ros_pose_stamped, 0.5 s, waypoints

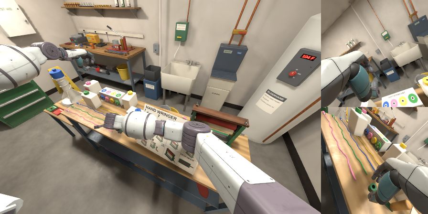R 574 396 37, 0 0 -100, 95 31 0, 44, tips 22 26 153, 33 91 155, 9 90 154. L 819 634 405, 42 -5 -91, -90 10 -42, 16, tips 24 -33 133, 25 -84 135, 8 -54 93. Base. Camera 142 14 727, 71 12 -69, 16 -99 0
right_pose: {position: {x: 0.5745, y: 0.3957, z: 0.0366}, orientation: {x: -0.587, y: -0.809, z: 0.001, w: 0.001}}
right_gripper: {position: 0.0444}
right_thumb: {thumb_x: 0.0216, thumb_y: 0.0256, thumb_z: 0.1531}
right_index: {index_x: 0.0334, index_y: 0.0907, index_z: 0.1548}
right_middle: {middle_x: 0.0093, middle_y: 0.0901, middle_z: 0.1545}
left_pose: {position: {x: 0.8186, y: 0.6336, z: 0.4052}, orientation: {x: -0.650, y: 0.729, z: -0.160, w: 0.143}}
left_gripper: {position: 0.0157}
left_thumb: {thumb_x: 0.0243, thumb_y: -0.0331, thumb_z: 0.1334}
left_index: {index_x: 0.0255, index_y: -0.0839, index_z: 0.1351}
left_middle: {middle_x: 0.0085, middle_y: -0.0543, middle_z: 0.0930}
base: {forward: 0.0000, left: 0.0000, turn_left: 0.000}

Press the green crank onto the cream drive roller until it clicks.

right_pose: {position: {x: 0.5742, y: 0.3958, z: 0.0237}, orientation: {x: -0.587, y: -0.809, z: 0.000, w: 0.001}}
right_gripper: {position: 0.0326}
right_thumb: {thumb_x: 0.0206, thumb_y: 0.0294, thumb_z: 0.1531}
right_index: {index_x: 0.0333, index_y: 0.0844, index_z: 0.1548}
right_middle: {middle_x: 0.0091, middle_y: 0.0852, middle_z: 0.1545}
left_pose: {position: {x: 0.8184, y: 0.6333, z: 0.4052}, orientation: {x: -0.650, y: 0.729, z: -0.160, w: 0.143}}
left_gripper: {position: 0.0161}
left_thumb: {thumb_x: 0.0245, thumb_y: -0.0321, thumb_z: 0.1333}
left_index: {index_x: 0.0254, index_y: -0.0840, index_z: 0.1350}
left_middle: {middle_x: 0.0085, middle_y: -0.0545, middle_z: 0.0927}
base: {forward: 0.0001, left: -0.0001, turn_left: 0.000}
